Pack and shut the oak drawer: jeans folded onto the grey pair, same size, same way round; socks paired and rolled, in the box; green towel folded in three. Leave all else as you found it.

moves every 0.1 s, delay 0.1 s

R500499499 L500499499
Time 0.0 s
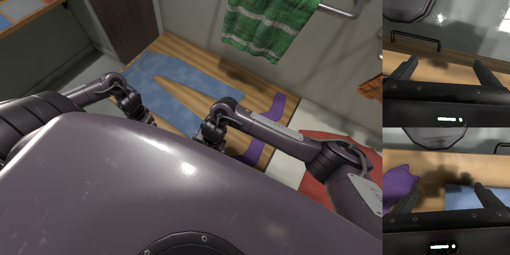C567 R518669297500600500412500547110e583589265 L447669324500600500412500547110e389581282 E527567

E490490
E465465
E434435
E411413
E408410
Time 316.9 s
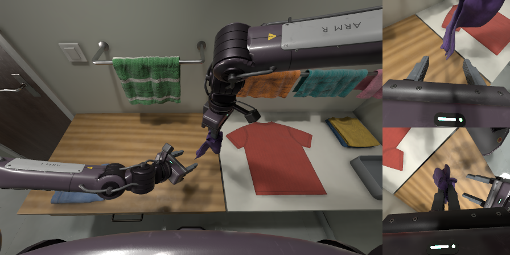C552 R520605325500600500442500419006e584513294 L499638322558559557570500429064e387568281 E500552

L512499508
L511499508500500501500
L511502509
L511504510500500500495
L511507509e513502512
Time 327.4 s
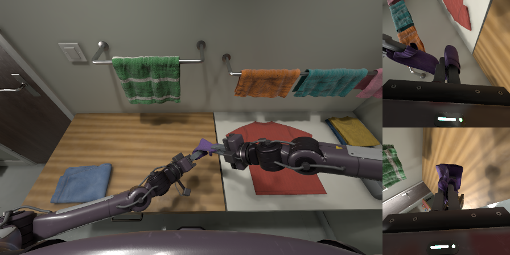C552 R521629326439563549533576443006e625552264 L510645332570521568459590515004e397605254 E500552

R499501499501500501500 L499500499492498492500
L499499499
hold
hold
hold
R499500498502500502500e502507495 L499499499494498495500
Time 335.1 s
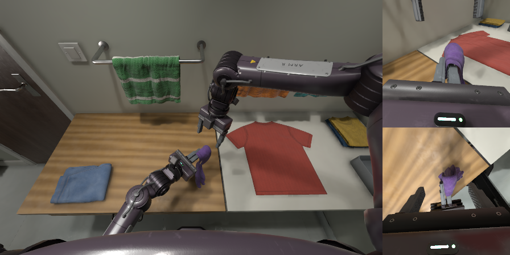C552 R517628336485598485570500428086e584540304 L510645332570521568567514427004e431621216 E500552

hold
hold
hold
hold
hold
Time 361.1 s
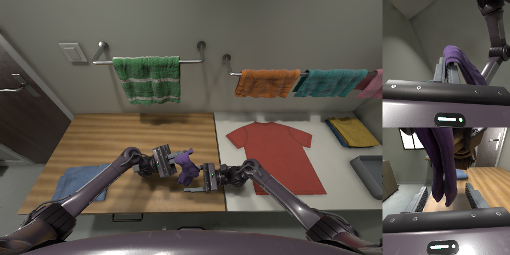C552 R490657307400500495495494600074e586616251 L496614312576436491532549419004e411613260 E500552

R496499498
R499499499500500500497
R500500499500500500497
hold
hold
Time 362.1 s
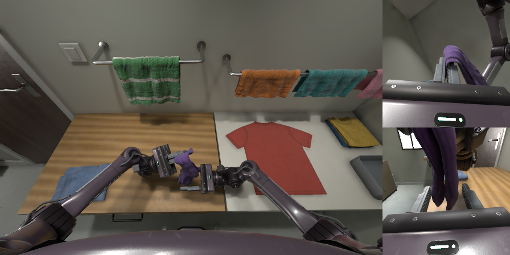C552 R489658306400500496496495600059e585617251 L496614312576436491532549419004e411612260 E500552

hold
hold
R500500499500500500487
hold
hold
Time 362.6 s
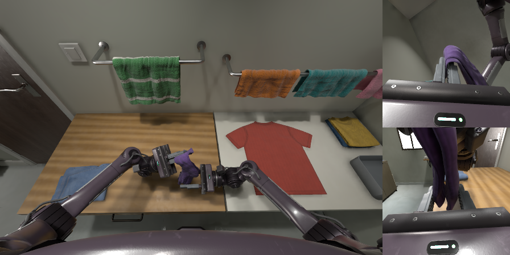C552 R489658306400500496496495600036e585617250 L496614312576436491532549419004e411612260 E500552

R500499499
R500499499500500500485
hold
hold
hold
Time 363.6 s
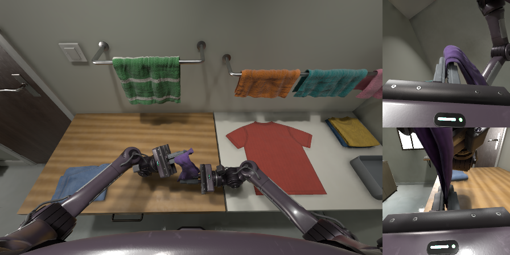C552 R489657306400500496496495600004e585617250 L496614312576436491532549419004e411612260 E500552

hold
hold
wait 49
R502499503504501497500 L500499499500499502500
R504499507507501494500 L500499499500499504500
R504498508509501493500 L500499498500499504500
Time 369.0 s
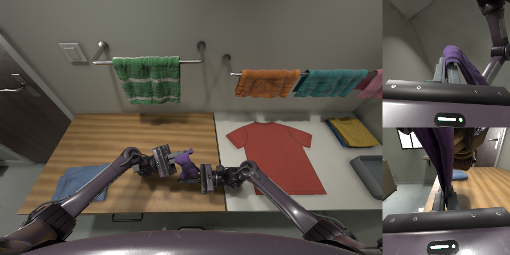C552 R489658307400503497497491600004e586616250 L496614312578437491532550419004e411613258 E500552

R503498510509501493500 L500499499501499504500
R503497514511500493500 L500500499501499505500
R503496518514500494500 L500500499501499506500
R502495519516499495500 L500499499500498506500
R502493519516499496500 L500499499500498506500e495500490
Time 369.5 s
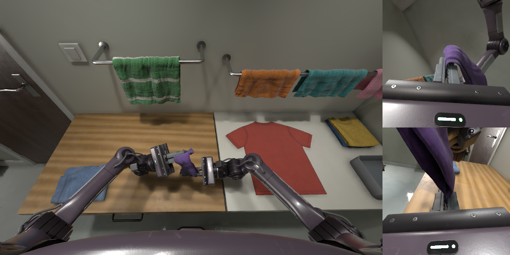C552 R491656315401516499495471596004e588614254 L496614312583445492528554421004e410614253 E500552

R501491519515498496500 L500499498501499506500
R500490519515498496500 L500499499501499507500
R500489520515498497500 L500500499500498507500
R499488519516498498500 L499499499500498506500
R498486517516497498500 L500499499501499506500
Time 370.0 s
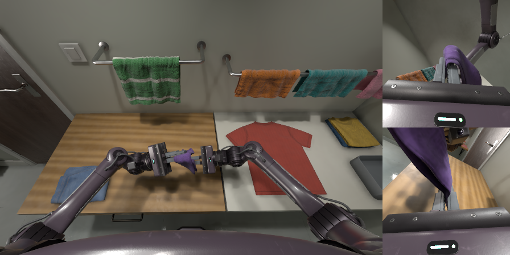C552 R491651327402522501489445583004e589611261 L496614312590456494523557421004e407614247 E500552

R498485516515497499500 L500499499501499506500
R499484516515497500500 L500499499501499506500
R499484515515497500500 L500499498500499506500
R500483514515497500500 L500499498500499507500
R500482513516497501500 L500500498501499507500
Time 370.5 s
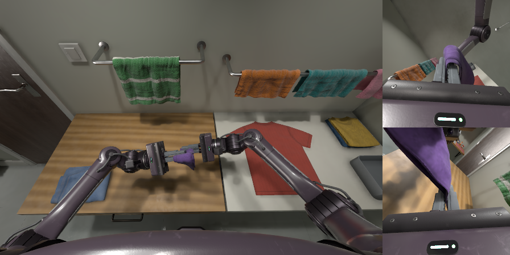C552 R490643336403523502484424563004e589608268 L496614312594467496518560422004e405613244 E500552

R500481512516496502500 L500500499501499506500
R500481510515496502500 L501499499500499506500
R501480509515497503500 L501499499500499507500
R502479508515497504500 L500499498501499507500
R503479506516497504500 L500499498501499506500
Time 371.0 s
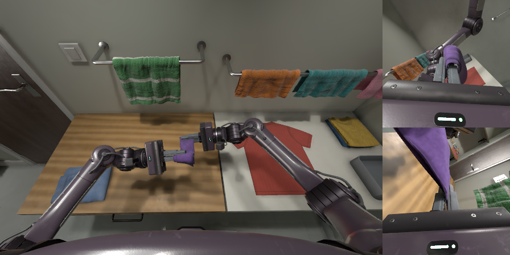C552 R491633342402518502484409537004e590604273 L496614312598479498511563423004e403612242 E500552

R503478505516497504500 L500499499500499506500
R501478504516497503500
R499478503517497501500 L500500498
R498478501518497500500
R498478499519497500500e507491505
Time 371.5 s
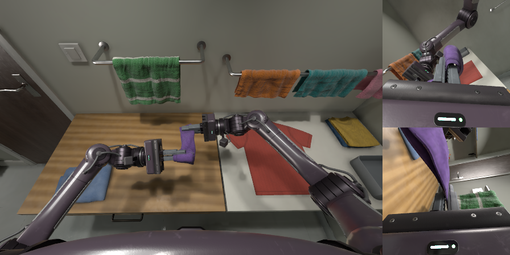C552 R491622345401514501486401506004e592601276 L496614312599486499508564423004e402611241 E500552

R498478498519498500500e508491504
R498478496518498500500
R498478494518497500500
R498479494518497500500
R498479493518497500500
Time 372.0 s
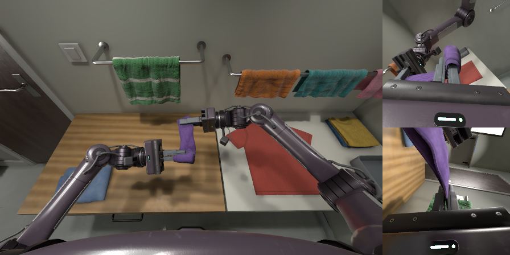C552 R489609344401514501487406468004e597597276 L496614312599486499508564423004e402611241 E500552

R499480491518498500500
R499480489518498500500
R498481488518497500500
R498482487518497500500
R499484487518497500500
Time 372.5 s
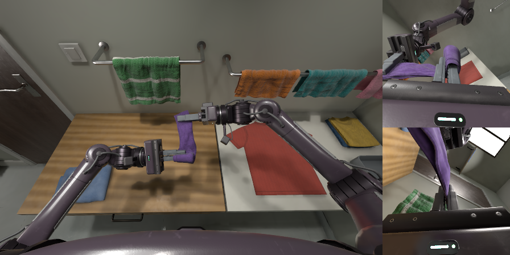C552 R488599338401514501489423438004e601594275 L496614312599486499508564423004e402611241 E500552

R499486487518498500500
R499487486519498500500
R500488485519497500500
R500489485518497500500
R499491485518497500500
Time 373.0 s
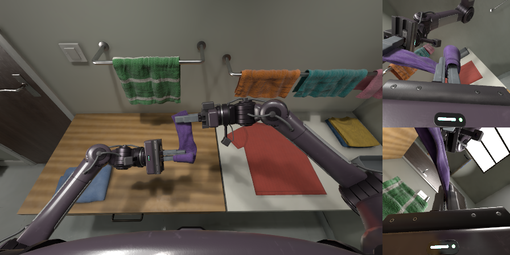C552 R488593332401514501491446416004e605592272 L496614312599486499508564423004e402612241 E500552

R499491484518497500500
R500492484518498500500
R500493483518498500500
R500494483518497500500
R500496483517497500500
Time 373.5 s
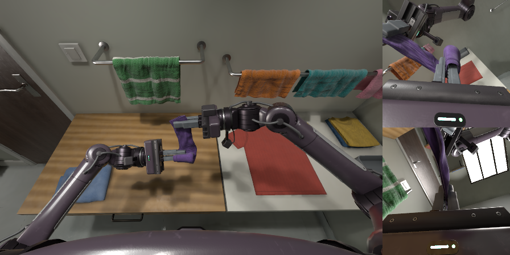C552 R487589323401514501496480402004e610590268 L496614312599486499508564423004e402612241 E500552

R500497489511498500500
hold
hold
hold
L500500499
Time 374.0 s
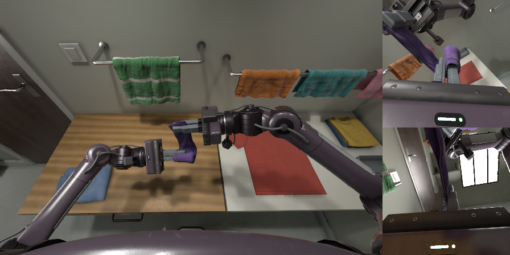C552 R487588320401514501498490401004e611589267 L496614312599486499508564423004e402612241 E500552

hold
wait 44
R501499491508499500500
R501499484516498500500e508494494
R500499481519498500500e509493493
R500500481519497500500
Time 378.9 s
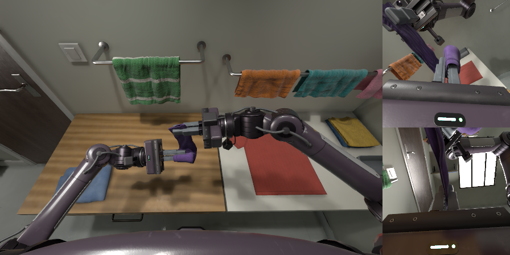C552 R487588315401514501500508400004e614587264 L496614312599486498508564423004e402612241 E500552

R500502481519497500500
R501503483519497500500
R501504482519497500500
R501505483519497500500
R501507483519497500500
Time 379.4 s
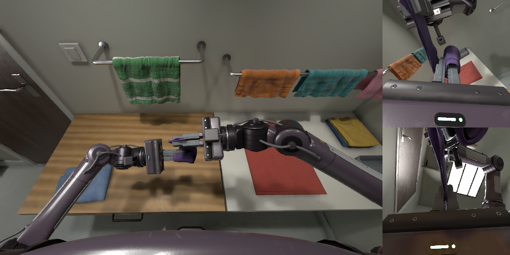C552 R487590307401514501505540408004e617585260 L496614312599486498508564423004e402612241 E500552

R501507483519497500500 L500500499499500501500
R501508485519498500500
R501509486519498500500
R502509488519497500500
R502509489519497500500
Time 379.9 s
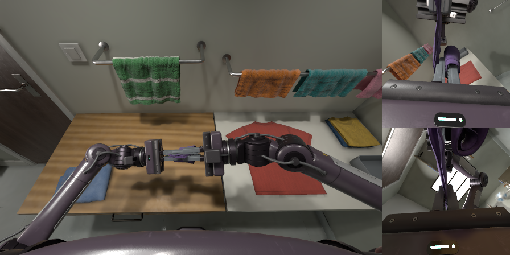C552 R488595300401514502509569429004e620583255 L496614312599486498507563423004e402612242 E500552

R501509490519497500500
R501510490519497500500
R502511491519497500500
R502511492519497500500
R502512493518497500500 L499500500499500500500
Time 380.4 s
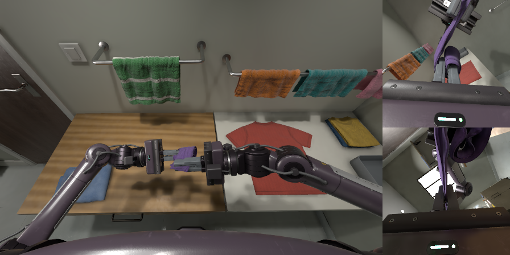C552 R489601296401513501512590458004e621582253 L496614312599486498507563423004e402611242 E500552

R502513494518498500500
R502513495519498500500
R502513496519497499500 L500499500
R502513497519497499500
R502513497519497500500
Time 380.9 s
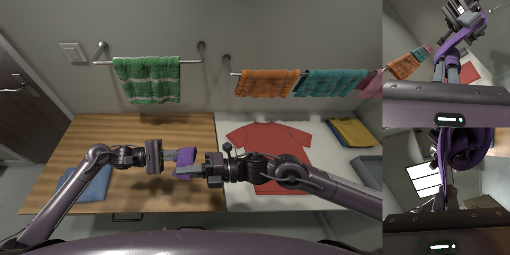C552 R490608294401514501514599493004e621583251 L496614312599487498507562422004e402612242 E500552

R502513498519497500500
R502513500519497499500
R502513501519498499500
R502513502518498500500
R501513502518497500500
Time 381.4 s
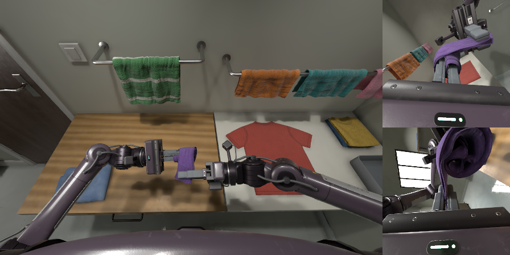C552 R491614294401514502514595529004e621584252 L496614312599487498507562422004e402612242 E500552

R502513503519497500500 L499498500499499499500
R502512504519497499500
R502512504519497499500
R501508502518497499500
R501504501518498499500
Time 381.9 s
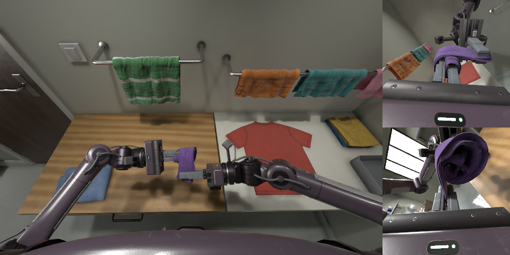C552 R491620297401513501511578561004e619585253 L496614312599486499507561421004e402612241 E500552

R501504502519498499500 L500497500
R501505503519497500500
R501506504519497500500
R502506505518497499500
R501505505518497499500
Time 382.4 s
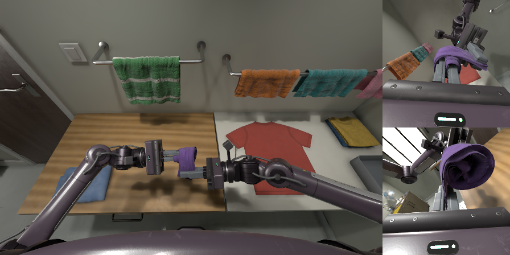C552 R492622300401513501508552585004e619585255 L496614312599486499508561421004e402612241 E500552

R501505505518497499500
R501504504516498500500e499498507
R501503503513498500500
R501503503511499499500 L500498500499500500500
R501503503510499499500
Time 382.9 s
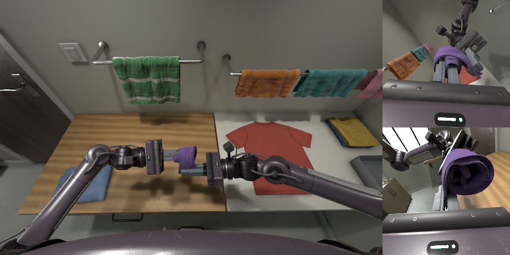C552 R492623302401513501504525597004e618585258 L496614312599486499508561421004e402612241 E500552

R501502501507499499500
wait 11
R500502499
hold
hold
hold
hold
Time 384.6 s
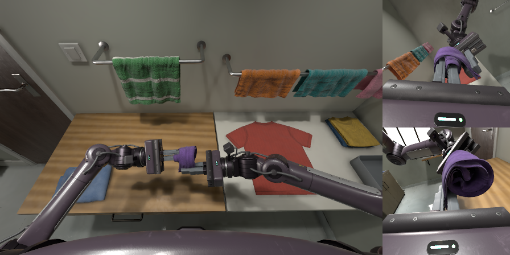C552 R492623303401514501503517599004e618585258 L496614312599487499508561421004e402612241 E500552

hold
R501501500499500500510
R501500501499500500511
R500500501
R500500501500500499523
R502502502
R503504503500500500521
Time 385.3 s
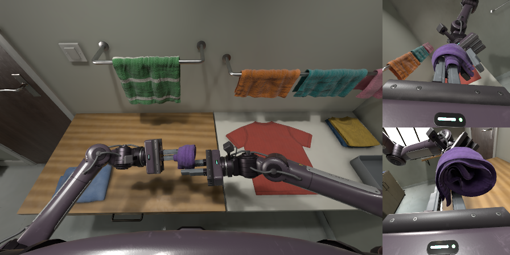C552 R492624305401514501503517598034e618585259 L496613312599486499508561421004e402612241 E500552

R503505503 L500500498
R503505503500500500512
R506503505501500500500
R508500506501500500512
R509499506501500500500
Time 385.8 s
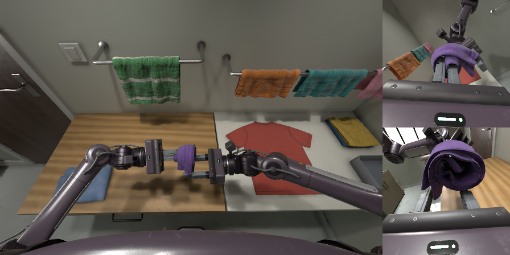C552 R495626307401514501503516599064e618584259 L496614312599486499508561421004e402612241 E500552

R509499506502500500512
R508499507
R508499507503500500500
R504496507509499500500 L499499499499501500500
R500493508515498500504 L499499499498501500500
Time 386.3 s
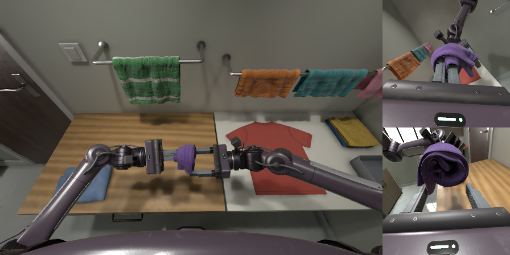C552 R499625311401513501503509600076e619583259 L496614312599486499507560421004e402612241 E500552

R499492508518497499500 L500500499497500500500
R499491506518497499500 L500500499497500500500
R498490505518497500500 L500499498497501500500
R498490504518498500500 L500499498497501500500
R499491503517498500500 L500499499497500500500
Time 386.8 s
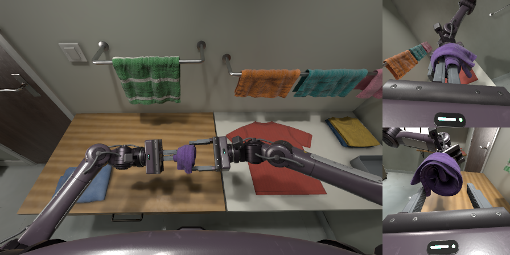C552 R498620315401514501498475597080e619581262 L496614312599486499507555417004e403612241 E500552

R499492501516498500500 L500499499497500500500
R499492499516498500500 L500499499497501500500
R499492498516498500497 L500500499497501500500
R499493498516497500500 L500500499497500500500
R499493498515497500500 L500499498497500500500
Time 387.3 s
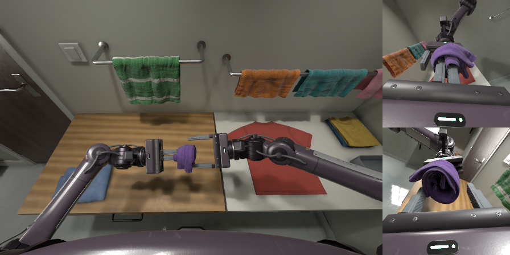C552 R498616316401514501494447584080e619579263 L496614312599486499506550414004e403612241 E500552

R499493497514498500500e502490505 L499499498498501500500
R498494496513498500500e503478513 L499500499498501500500
R498495496512498500497e501469521 L500500499498500500500
R499496497512498500500e499464524 L500499499497500500500
R500496496512499500500e496463524
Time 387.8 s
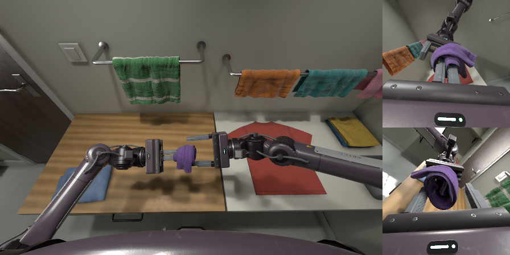C552 R497613315401513501491427568074e620566270 L496614312599486499506546412004e404613241 E500552

R499496495512499500500e492462526 L500499498498501500500
R499497494513498500500e485460531 L500500498497501500500
R501498496510498499500e484465527
R502499498505499499500e491482513
hold
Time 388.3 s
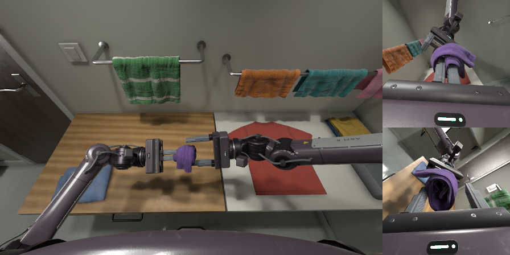C552 R497612313401514501489416553074e615549282 L496614312599486499505544410004e404613241 E500552

hold
R500500498
hold
hold
R499500499
hold
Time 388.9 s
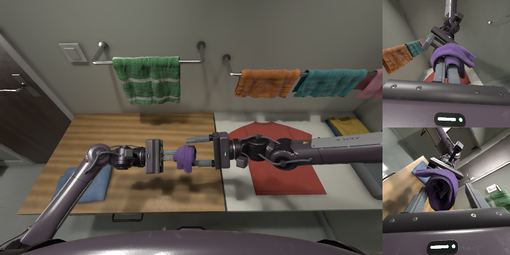C552 R497612313401514501489416553074e615549282 L496614312599486499505544410004e404613241 E500552

R500500499
hold
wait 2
R500502497500500500514
R501505495500500500526e497499506
R501506494e495498507
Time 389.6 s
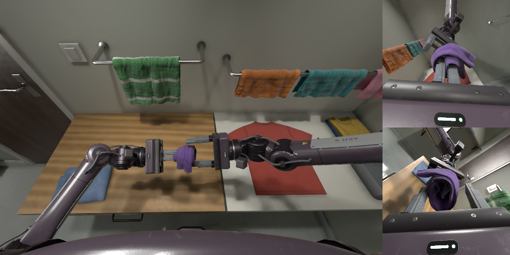C552 R497614312401514501489416553087e614549283 L496614312599486499505544410004e404613241 E500552

R500505495500500500528e495499506
R500505496e497502504
R501504496499501500503e499502502
R501502497
R500501497499500500500
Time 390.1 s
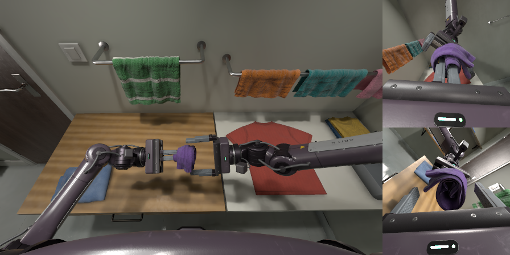C552 R498616310401514501489417554110e613549284 L496614312599486499505544410004e404613241 E500552

R499501497495500500500e503505499
R499500497490501500500e505509493
R499499497487502500500e507510491
R498498497486502500500e505510492
R498498497484502500500e506511491
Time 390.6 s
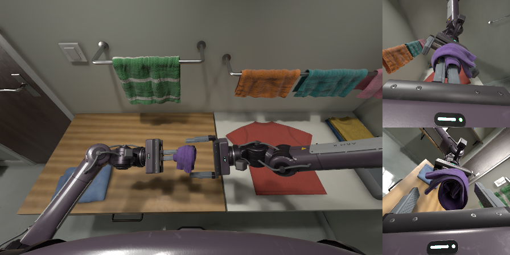C552 R497616309401514501491428569110e615553281 L496614312599486499505544410004e404613241 E500552

R498498497483503500500e506510491
R497498498482503500500e505512491
R497498498482503500500
R497498498482502500500
R497498498482502500500
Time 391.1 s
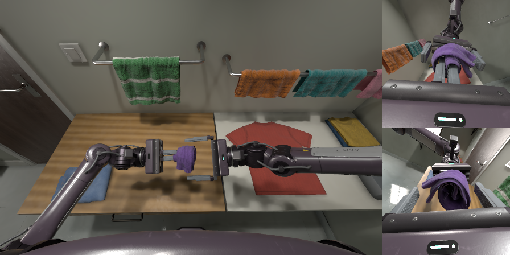C552 R496616309401514501495456590110e618558277 L496614312599486499505544410004e404613241 E500552

R497498498482503500500
R497497498483503500500
R498497498486502500500
R498498499488502500500
R499499499490501500500
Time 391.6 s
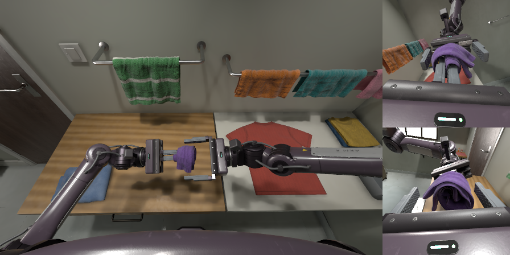C552 R494615309401514501499484599110e618559276 L496614312599486499505544410004e404613241 E500552

R499499499492501500500
R500498500495501500500
R500498501497501500496
R500499502498500500500
R500500502
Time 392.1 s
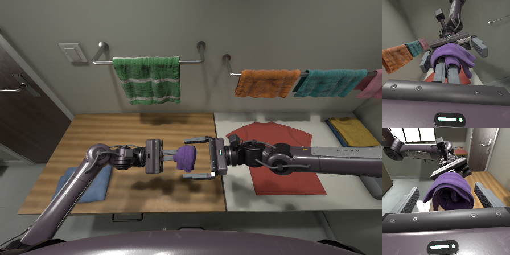C552 R494614310401514501500494600106e618559276 L496614312599486499505544410004e404613241 E500552

R500499501499500500500
hold
hold
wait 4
R499500500502500500495
R499500501503500500490
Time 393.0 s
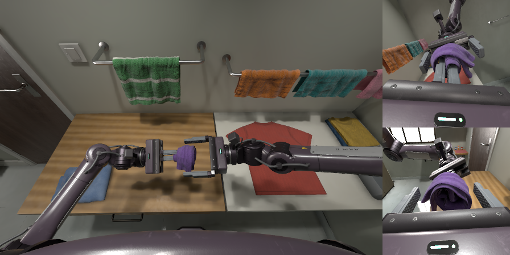C552 R494614310401514501500495600106e618559276 L496614312599486499505544410004e404613241 E500552

R500500501503500500500
R500499501504499500486
R500499500505499500500
R501500500506499500496
R501500500507499500500
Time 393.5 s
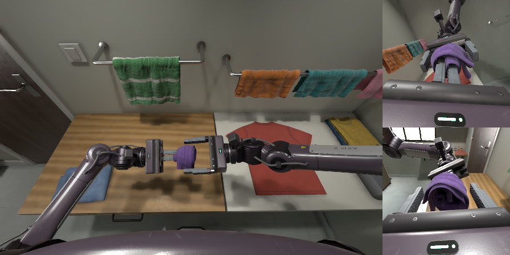C552 R494614311401514501499487599088e618559277 L496614312599486499505544410004e404613241 E500552

R501499501508499500496
R501498500508499500500
R502499500509499500496
R502499500509499500500
R502499500509499500496
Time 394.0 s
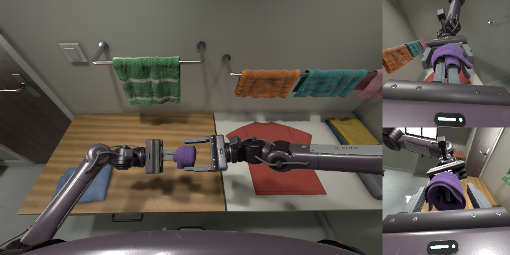C552 R495614312401514501497472596080e618559277 L496614312599486499505544410004e404613241 E500552

R501499500508499500500
R501499500508499500495
R501498500508498500500
R501498500508498500496
R501499499508499500500
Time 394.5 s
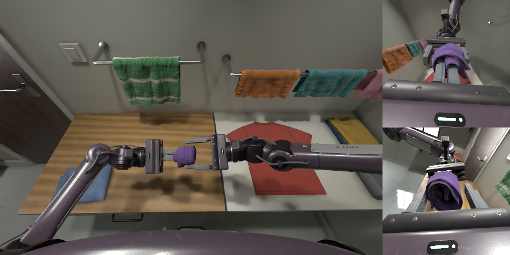C552 R496614312401514501495457590067e618558277 L496614312599486499505544410004e404613241 E500552

R501499499508499500495
R502499499508499500500
R501499500507499500500
R501499499504499500500
R500499499502500500500
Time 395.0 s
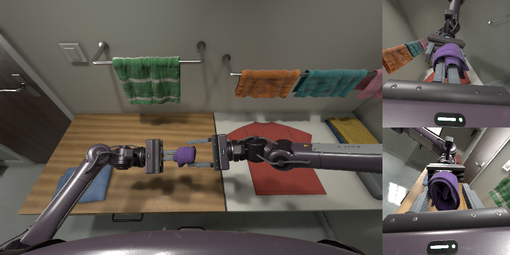C552 R496614313401514501493445583062e618557277 L496614312599486499505544410004e404613241 E500552

hold
hold
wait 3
R501499499
hold
hold
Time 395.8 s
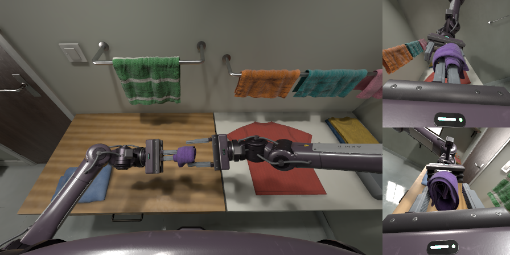C552 R497613313401514501493444583062e618557276 L496614312599486499505544410004e404613241 E500552

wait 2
R500500498501500500494
R500500497501500500487
R500500497501500500500
R500500498502500500482
R500500498
R501500498501499500492
